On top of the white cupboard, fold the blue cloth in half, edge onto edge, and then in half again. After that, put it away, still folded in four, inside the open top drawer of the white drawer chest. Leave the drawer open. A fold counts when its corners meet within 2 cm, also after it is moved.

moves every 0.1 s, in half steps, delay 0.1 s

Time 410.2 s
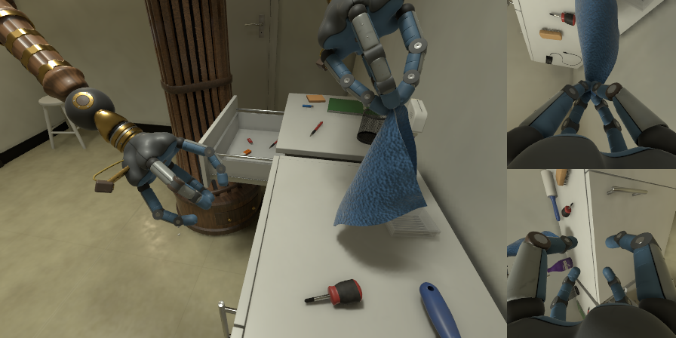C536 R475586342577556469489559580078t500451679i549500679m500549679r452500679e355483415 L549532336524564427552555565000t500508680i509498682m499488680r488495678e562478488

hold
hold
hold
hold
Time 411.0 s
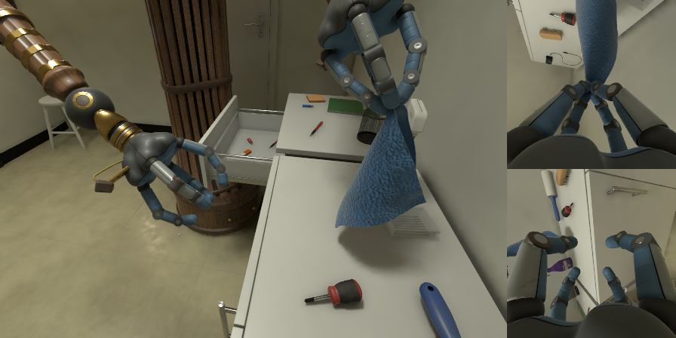C536 R475586342577556469489559580078t500451679i549500679m500549679r452500679e355483415 L549532336524564427552555565000t500508680i509498682m499488680r488495678e562478488

hold
hold
hold
hold
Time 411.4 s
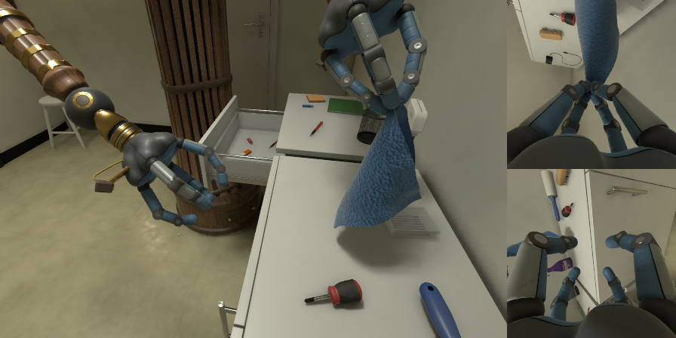C536 R475586342577556469489559580078t500451679i549500679m500549679r452500679e355483415 L549532336524564427552555565000t500508680i509498682m499488680r488495678e562478488

hold
hold
hold
hold
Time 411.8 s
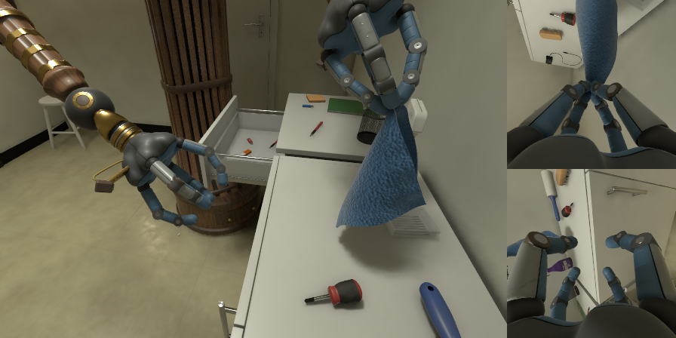C536 R475586342577556469489559580078t500451679i549500679m500549679r452500679e355483415 L549532336524564427552555565000t500508680i509498682m499488680r488495678e562478488

hold
hold
hold
hold
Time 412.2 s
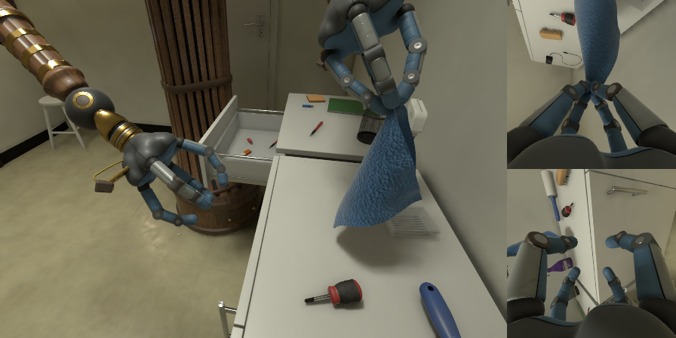C536 R475586342577556469489559580078t500451679i549500679m500549679r452500679e355483415 L549532336524564427552555565000t500508680i509498682m499488680r488495678e562478488

hold
hold
hold
hold
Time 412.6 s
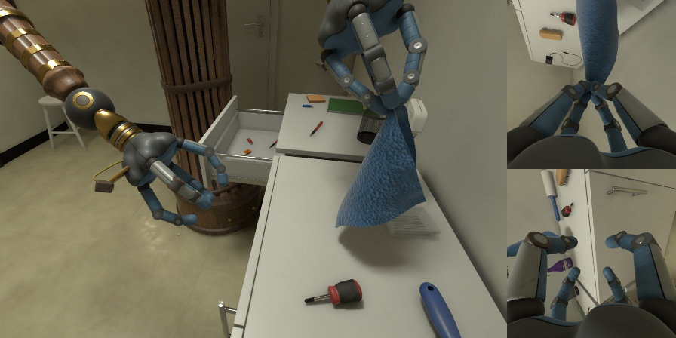C536 R475586342577556469489559580078t500451679i549500679m500549679r452500679e355483415 L549532336524564427552555565000t500508680i509498682m499488680r488495678e562478488

hold
hold
hold
hold
L506500499500508500500
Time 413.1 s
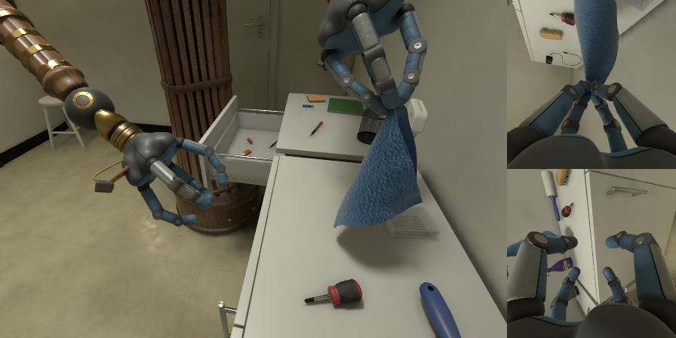C536 R475586342577556469489559580078t500451679i549500679m500549679r452500679e355483415 L549532336524564427552555565000t500508680i509498682m499488680r488495678e562478488

L514504496500516500500
L527506491500522500500
L534508489500528500500
L532514492500532500500
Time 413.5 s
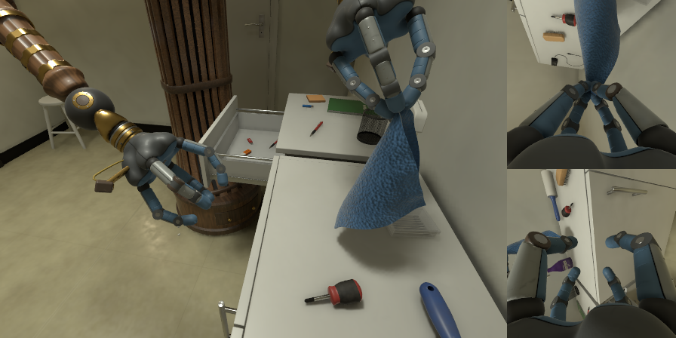C536 R475586342577556469489559580078t500451679i549500679m500549679r452500679e355483415 L552533334516564425559554560000t500508680i509498682m499488680r488495678e563480489

L523520500499532502500
L502530520497520500500
L482542536e524524519
L468544546497498500500e526518518
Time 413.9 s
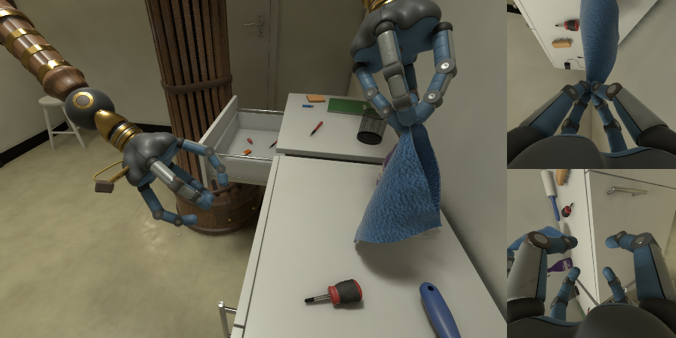C536 R475586342577556469489559580078t500451679i549500679m500549679r452500679e355483415 L556538333500564423570555546000t500508680i509498682m499488680r488495678e567485492

L466540550499496502500
L465538551500494500500
L466540550497494500500
L466540550497494500500
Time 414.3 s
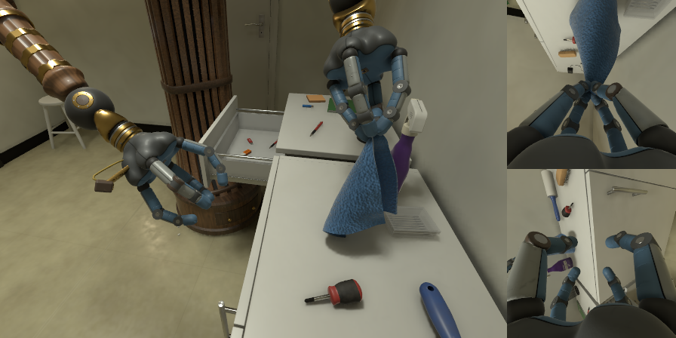C536 R475586342577556469489559580078t500451679i549500679m500549679r452500679e354483415 L549548343503563423569555548000t500508680i509498682m499488680r488495678e574490499

L465540551497492500500
L464538548498492499500e503536512
L463540547500492500500e499538512
L466542547500486500500e491548508
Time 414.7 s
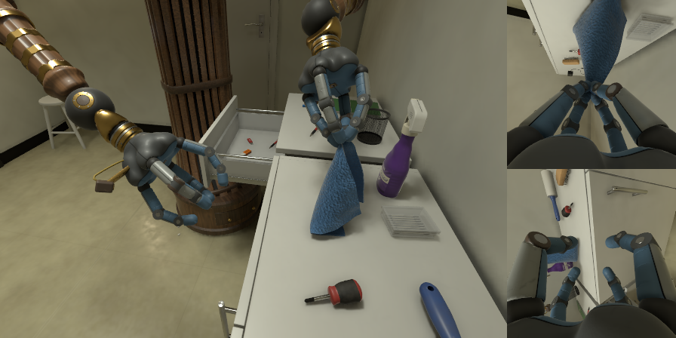C536 R475586342577556469489559580078t500451679i549500679m500549679r452500679e355483415 L541557354507561421566556550000t500508680i509498682m499488680r488495678e578498504

L466544547498478499500e480552502
L465544544497476500500e474552497
L464544543497476500500e468552492
L465546544498474499500e463550492
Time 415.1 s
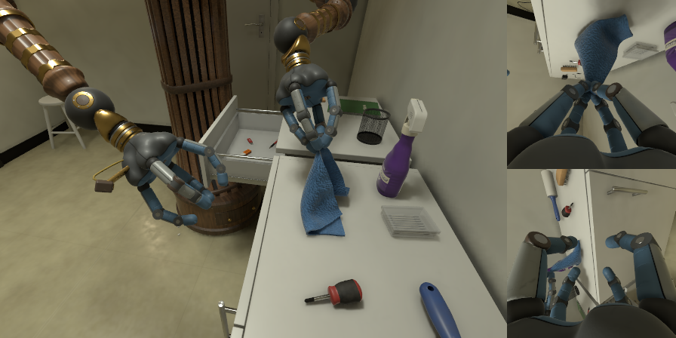C536 R475586342577556469489559580078t500451679i549500679m500549679r452500679e355483415 L534567364518561423558557558000t500508680i509498682m499488680r488495678e576509507

L465546544498474499500e459548488
L464546543498476499500e457546487
L467546542497474498500e453544486
L464544543497470498500
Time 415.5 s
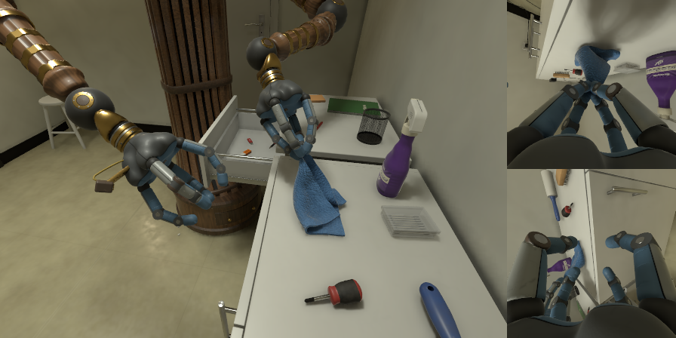C536 R475586342577556469489559580078t500451679i549500679m500549679r452500679e355483415 L527577373533560427546558567000t500508680i509498682m499488680r488495678e569520506

L463544544500468497500
L464542543500466497500
L467540538498468496500
L471536533497472498500
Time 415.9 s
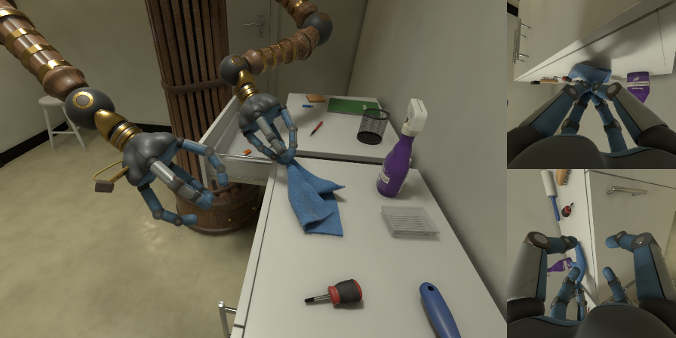C536 R475586342577556469489559580078t500451679i549500679m500549679r452500679e355483415 L520587383550558436530558576000t500508680i509499682m499488680r488495678e556530503

L476530530498476499500e445518479
L481520524498482499500
L486514517500486500500
L494506511
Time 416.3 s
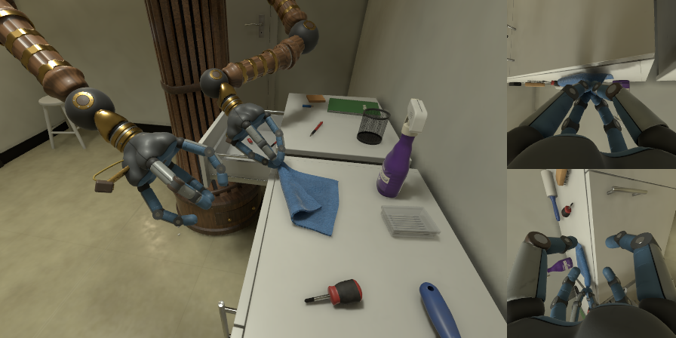C536 R475586342577556469489559580078t500451679i549500679m500549679r452500679e355483415 L515594389561556444517559579000t500508680i509499682m499488680r488495678e545535500

L499500504501498498500
hold
hold
hold
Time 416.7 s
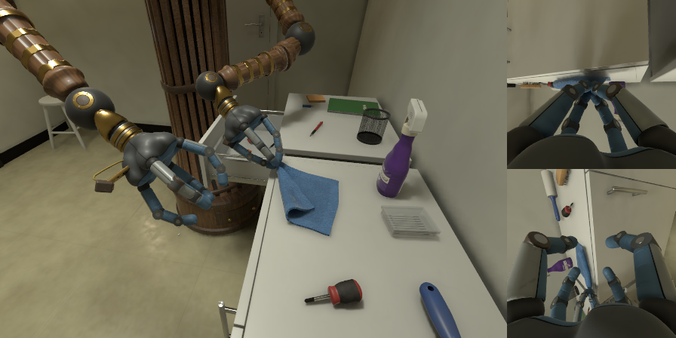C536 R475586342577556469489559580078t500451679i549500679m500549679r452500679e355483415 L514595390563556447515559580000t500508680i509499682m499488680r488495678e543535499

hold
hold
L500496500
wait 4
R521494506501498506500t500501500i499500500m500499500r501500500
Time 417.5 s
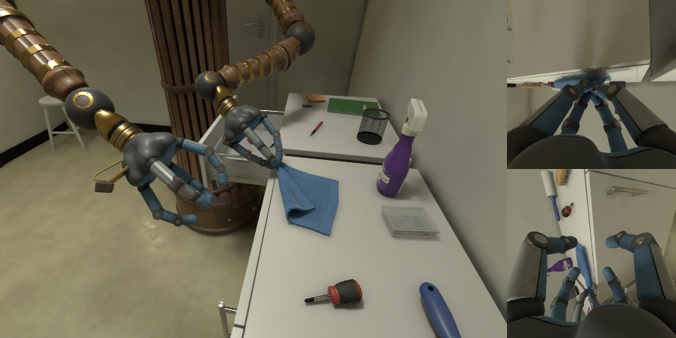C536 R475586342577556469489559580078t500451679i549500679m500549679r452500679e355483415 L514595390563556447515558580000t500508680i509499682m499488680r488495678e543535499

R543492511503494510500t500508498i490500497m500490497r510500497
R564490515502490514500t500503500i498500500m500498500r502500500
R576490517502488517500t500505498i493500498m500493498r507500498
R582488516504488518500t500512496i483500494m500483494r517500494
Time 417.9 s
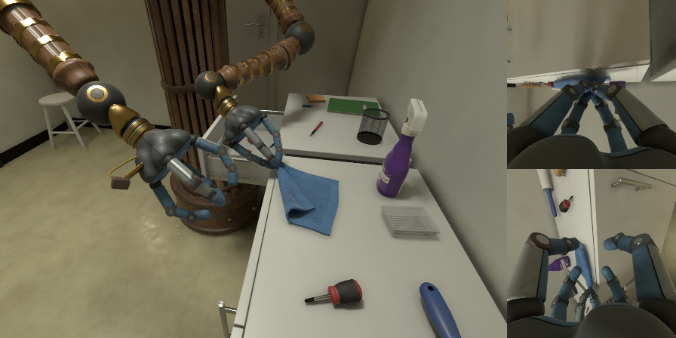C536 R483585344575561473482557580068t500456678i543500677m500543678r457500678e365475411 L514595390563556447515558580000t500508680i509499682m499488680r488495678e543535499

R582488516504488518500t500502500i498500500m500498500r502500500
R580488518504488518500t500495502i507500503m500507503r493500503
R580486518504486518500t500492503
R576486517502488517500e632460507
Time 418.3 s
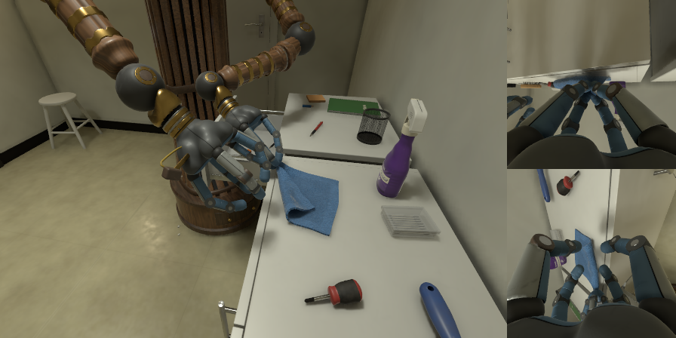C536 R501584347569571482468551580060t500459678i539500677m500539677r461500677e393461406 L514595390563556447515558580000t500508680i509499682m499488680r488495678e543535499

R572488516502490517500e602484509
R572490516502488517500e588506508
R576490517502488517500e591514511
R580492518504488518500e594520516
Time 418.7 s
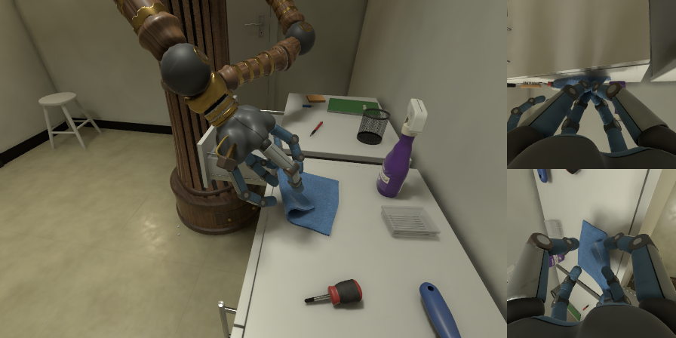C536 R518582350561579490454545577069t500456679i544500679m500544679r456500679e416455407 L514595390563556447515559580000t500508680i509499682m499488680r488495678e542535499

R580492518504488518500e593530517
R576506517502490517500e586544520
R569528513500494513500e584564520
R554546509499498507500e562580515
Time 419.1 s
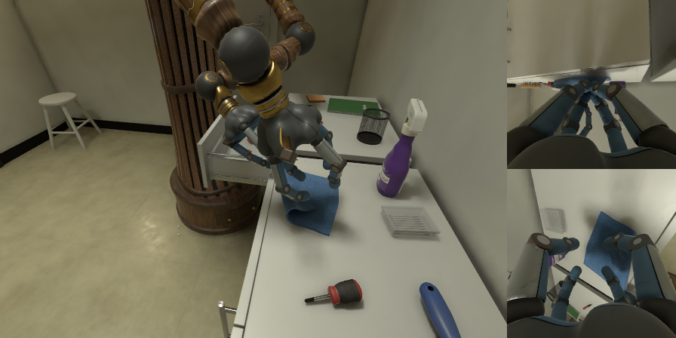C536 R535582353550586498442536573069t500456679i544500679m500544679r456500679e435459410 L514595390563556447515559580000t500508680i509499682m499488680r488495678e542535499

R533552506499500504500e534584509
R515546504e513572506
R502538504e502562501
R485522503e485542493
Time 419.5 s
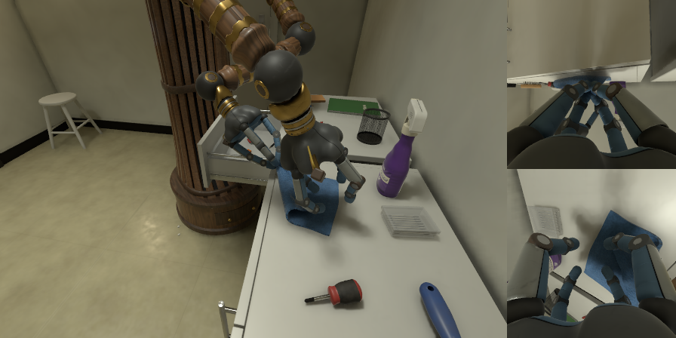C536 R543593354546589499439533572069t500456679i544500679m500544679r456500679e443473412 L514595390563556447515558580000t500508680i509499682m499488680r488495678e542535499

R466506501e465514490
R452498500e454506484
R442496500e441508481
R437496499e431514481
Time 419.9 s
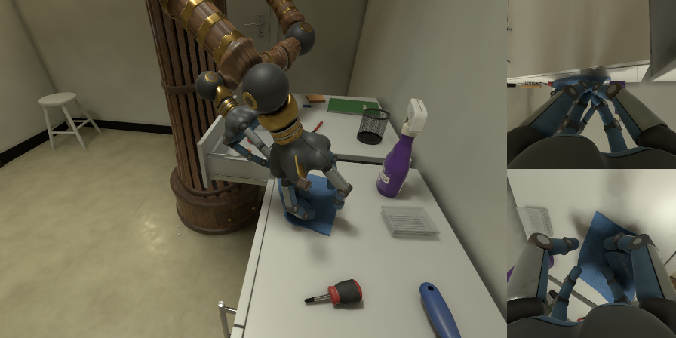C536 R537597354547588498439533572069t500456679i544500679m500544679r456500679e435476410 L514595390563556447515559580000t500508680i509499682m499488680r488495678e542535499

R437496499e428518484
R439494500501502498500e430520486
R440490499501502496500e432510490
R440486499499504492500e428504491
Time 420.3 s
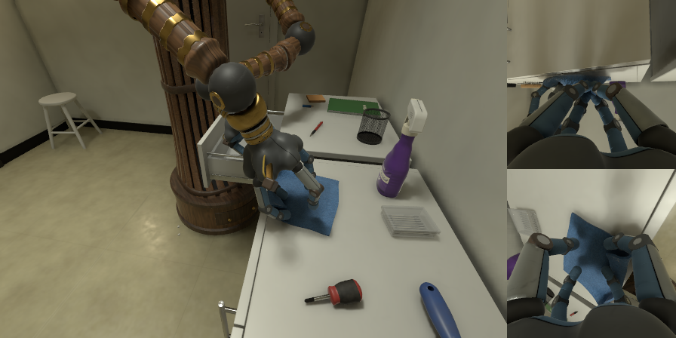C536 R523596353547588498440534573069t500456679i544500679m500544679r456500679e418476406 L514595390563556447515559580000t500508680i509499682m499488680r488495678e542535499

R442480500498506486500e418500494
R439480503499508482500e408512497
R437488506500508480500e402524502
R438494507499510476500e394540508
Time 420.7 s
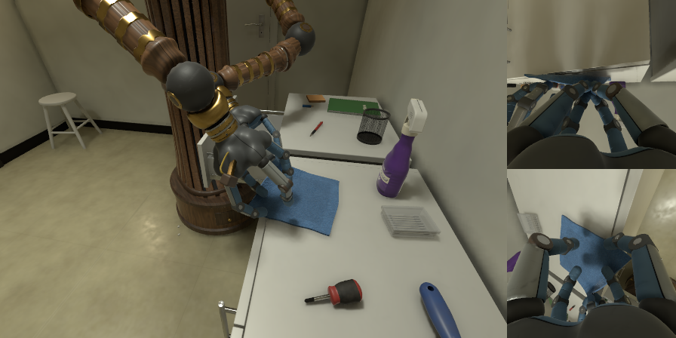C536 R510593353555583494447540575069t500456679i544500679m500544679r456500679e399473404 L514595390563556447515558580000t500508680i509499682m499488680r488495678e543535499

R437504512497512472500
R438508515496512469500
R439508516495512468500
R449518516495510471500
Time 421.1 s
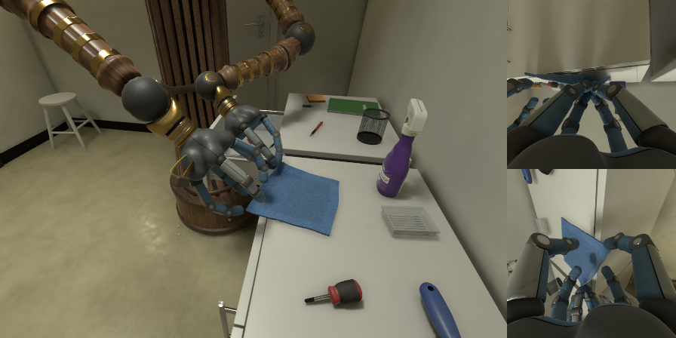C536 R496593354570570487463551578069t500456679i544500679m500544679r456500679e373483409 L514595390563556447515559580000t500508680i509499682m499488680r488495678e543535499

R463532514497508472500e417648567
R477544510495506473500e445658574
R489554507496502476500e477652571
R499554507495500481500e502634565
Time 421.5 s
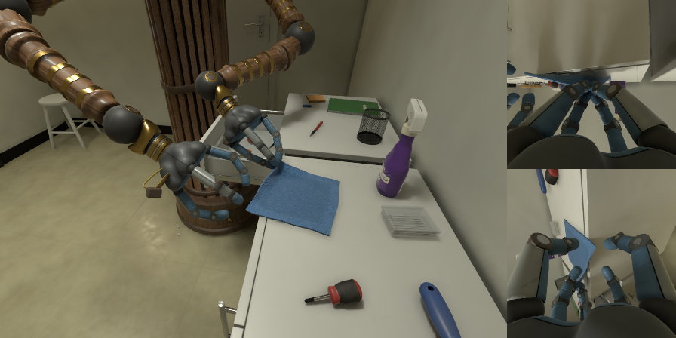C536 R487599356582554480480560577069t500456679i544500679m500544679r456500679e354510422 L514595390563556447515559580000t500508680i509499682m499488680r488495678e543535499

R503546505495500483500e514608557
R501530506497500490500e516576541
R501514506498502496500e511540521
Re506512505
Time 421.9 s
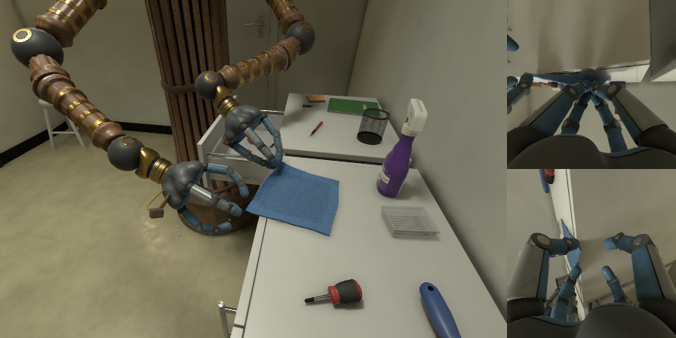C536 R488608357588543479487564576069t500456679i544500679m500544679r456500679e355533434 L514595390563556447515559580000t500508680i509499682m499488680r488495678e543535499

R500498503500500500500
hold
hold
hold
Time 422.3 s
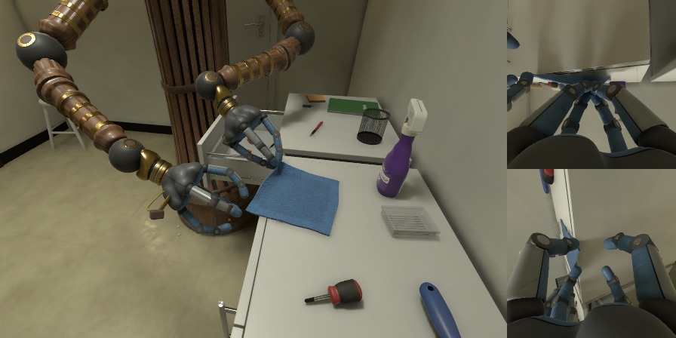C536 R488609357588543478488564576069t500456679i544500679m500544679r456500679e355534435 L514595390563556447515558580000t500508680i509499682m499488680r488495678e543535499

hold
R502494501
hold
R503496502
hold
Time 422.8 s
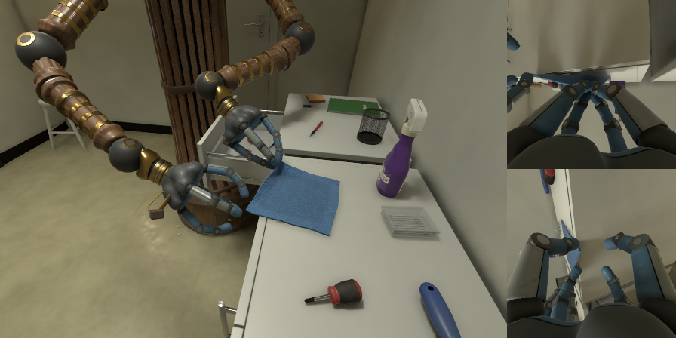C536 R488609357588543478488564576069t500456679i544500679m500544679r456500679e355534435 L514595390563556447515559580000t500508680i509499682m499488680r488495678e543535499

hold
R513496506500508500500t500502500i499500500m500498500r501500500
R528494509500518500500t500505500i495500500m500495500r505500500
R537494511500522500500t500505500
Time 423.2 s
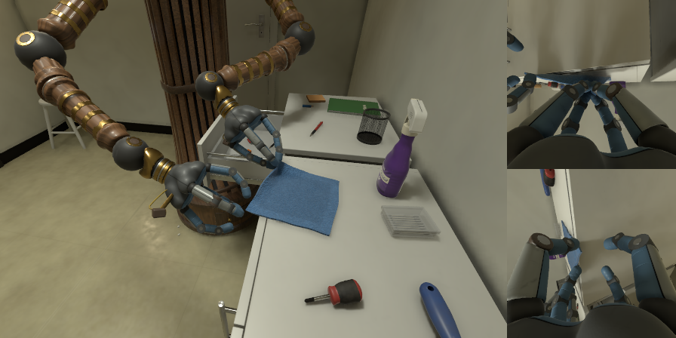C536 R490608357587543475491564576067t500457679i544500679m500543679r456500679e355533434 L514595390563556447515558580000t500508680i509499682m499488680r488495678e543535499

R537492508500522500500t500505500i495500500m500495500r505500500
R534490509499520502500t500505500i495500500m500495500r505500500
R532488508500518503500t500505500i495500500m500495500r505500500 L500498503
R528488504502512504500t500505500i495500500m500495500r505500500
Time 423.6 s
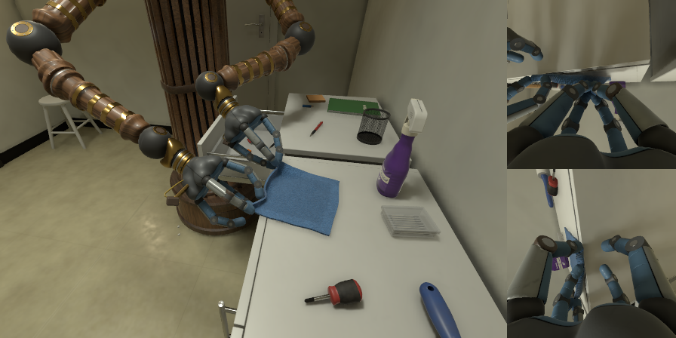C536 R498607358581543461503564577054t500464679i538500679m500537679r463500679e358527428 L514595390563556447515559580000t500508680i509499682m499488680r488495678e543535499

R522488502502506504500t500505500i495500500m500495500r505500500
R512490501500502503500t500505500i495500500m500495500r505500500
Rt500505500i495500500m500495500r505500500
Rt500505500i495500500m500495500r505500500
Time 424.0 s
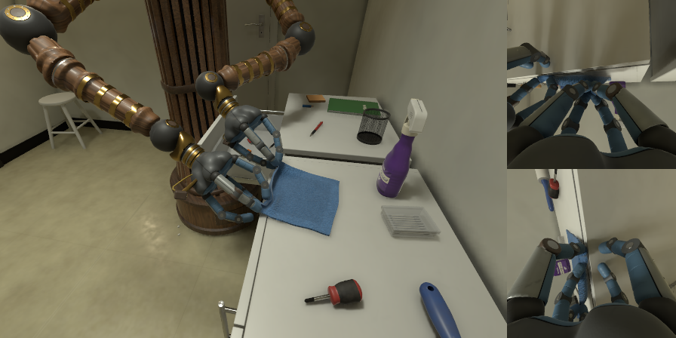C536 R501606358579545458505563577042t500470679i532500679m500531679r469500679e363519421 L514595390563556447515559580000t500508680i509499682m499488680r488495678e543535499

Rt500505500i495500500m500495500r505500500
Rt500505500i495500500m500494500r505500500
R500498503t500505500i495500500m500494500r506500500
Rt500505500i495500500m499494500r506500500
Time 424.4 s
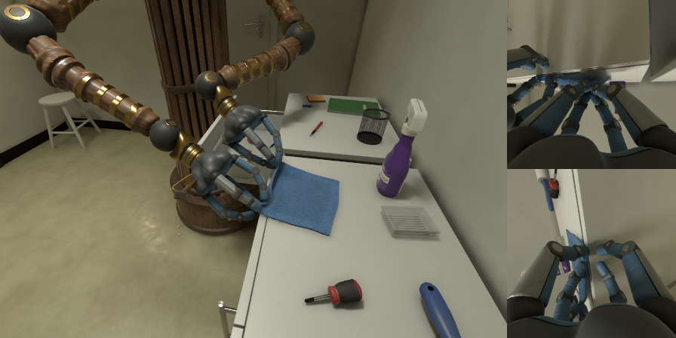C536 R501606358579545458505563577030t500477679i526500679m501526679r474500679e363518421 L514595390563556447515559580000t500508680i509499682m499488680r488495678e543535499

Rt500505500i494500500m499494500r506500500
Rt500505500i494500500m499494500r507500500
Rt500506500i494500500m499493499r508500499
Rt500506499i494500499m499493499r509500498
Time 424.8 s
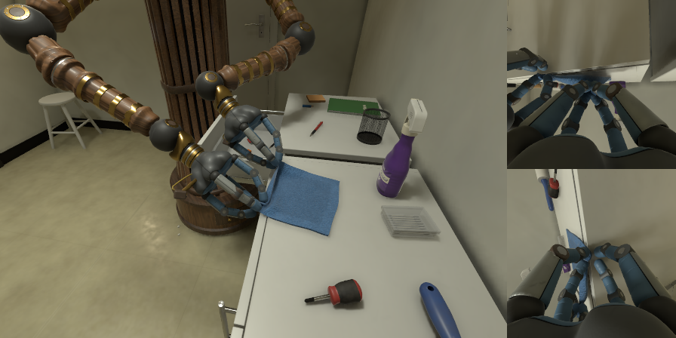C536 R501606358579545458504563577018t500482679i519500679m501520680r479499681e363518421 L514595390563556447515559580000t500508680i509499682m499488680r488495678e543535499

Rt500507499i494500499m499493499r505501498
Rt500505499i494500500m499494500
Rt500502499i494499500m498494500
Ri493499499m498493499
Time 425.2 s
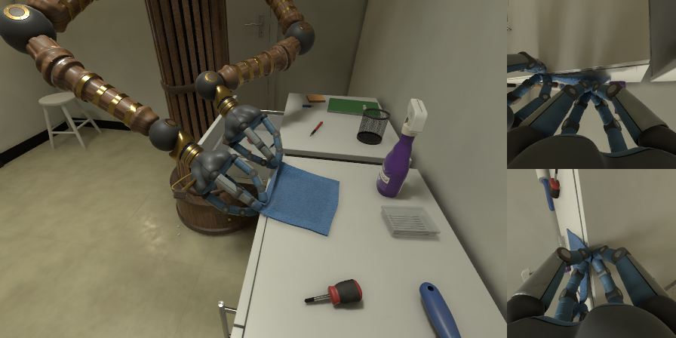C536 R501605358579545458505563577009t500485681i515501680m502513680r480500681e363518421 L514595390563556447515559580000t500508680i509499682m499488680r488495678e543535499

Ri491499498m498492500r504500498
Ri490499500m499491500
Ri489500499m499491499
Rt500508496i483501492m499487493r512501494
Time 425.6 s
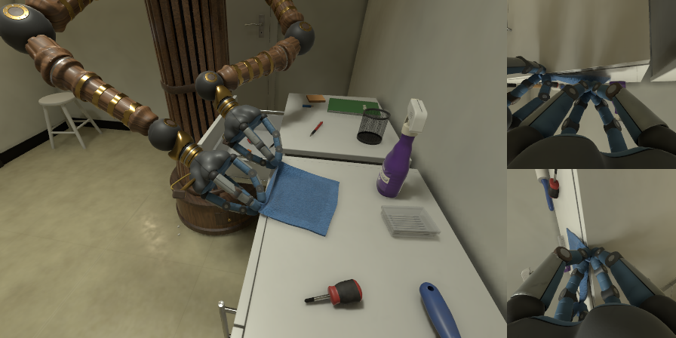C536 R500605358579545458504563577004t500485680i512498684m501509683r481499681e363518421 L514595390563556447515559580000t500508680i509499682m499488680r488495678e543535499

R506498499t500519488i468502476m499470479r529501482 L499498504
R496486502499498502500t500529480i456503460m500455463r543501468 L485498509498498499500
R481474505t500531477i452503455m500452458r546501463 L466498514497494498500
R457466509502496501500t500530478i453503457r543500465 L441498523495492496500
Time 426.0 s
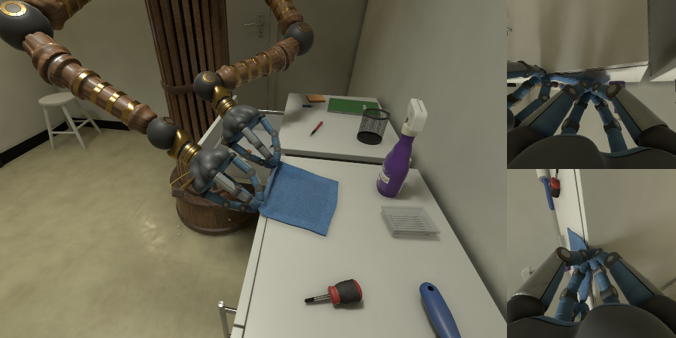C536 R499604358579546459503563577000t500489678i509497681m499506681r487502678e362517421 L512595391564556447514559580000t500508680i509499682m499488680r488495678e542536499

R436462516502492501500t500525483i459503466m501459468r534498474 L424496529497492495500
R421466517500492503500t500524483i460502467m501461469r533498475 L415494530495492493500e429502477
R415474517500492500500t500527481i457503463m501457464r536498471 L414492529495494493500e426498475
R417476518500492500500t500530478i453503458m501453459r540498467 L412492528497494495500e424500481
